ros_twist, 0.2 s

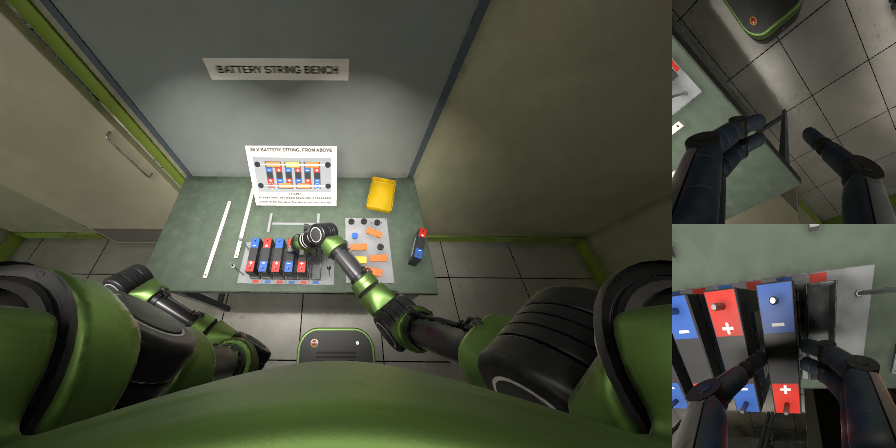R 454 137 963, 5 11 -99, -2 -99 -11, 34, tips 0 -26 146, 12 25 146, -12 25 147. L 197 561 1051, 0 0 -100, -76 64 -1, 40, tips 0 29 146, 12 -28 147, -12 -28 147. Base. Head 0 60. Camera 99 2 1834, 50 0 -87, 0 -100 0

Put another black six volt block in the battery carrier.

right_twist: {linear: {x: 0.003, y: -0.050, z: 0.117}, angular: {x: 0.00, y: 0.00, z: 0.00}}
right_gripper: {position: 0.042}
right_thumb: {thumb_x: 0.000, thumb_y: -0.024, thumb_z: 0.000}
right_index: {index_x: 0.000, index_y: 0.020, index_z: 0.001}
right_middle: {middle_x: 0.000, middle_y: 0.022, middle_z: 0.001}
left_twist: {linear: {x: 0.000, y: 0.000, z: 0.000}, angular: {x: 0.00, y: 0.00, z: 0.00}}
left_gripper: {position: 0.040}
left_thumb: {thumb_x: 0.000, thumb_y: 0.000, thumb_z: 0.000}
left_index: {index_x: 0.000, index_y: 0.000, index_z: 0.000}
left_middle: {middle_x: 0.000, middle_y: 0.000, middle_z: 0.000}
cmd_vel: {linear: {x: 0.000, y: 0.000}, angular: {z: 0.00}}
head: {pan: 0.00, tilt: 0.00}
